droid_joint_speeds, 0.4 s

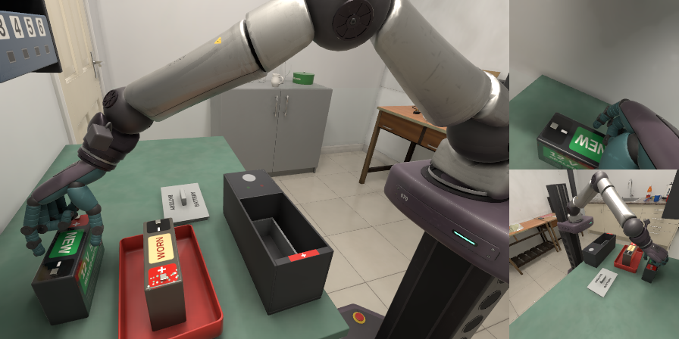R joints 7 64 -26 59 -107 -46 127, 751 -127 93, 0 31 -95, 100 -2 0, 42, tips 15 8 124, 15 86 126, 6 43 74, -10 40 66, -21 39 59. Torso joints 698. Base. Camera 591 269 410, -32 -83 -46, -94 33 6

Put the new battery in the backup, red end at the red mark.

[0.01, 0.00, 0.01, -0.01, -0.01, 0.00, 0.00, 0.63, 0.000, 0.014, 0.000, 0.000, -0.007, 0.000, 0.000, 0.000, 0.000, 0.000, 0.000, 0.000, 0.000, 0.000, 0.000, 0.000, 0.000, 0.000, 0.000]
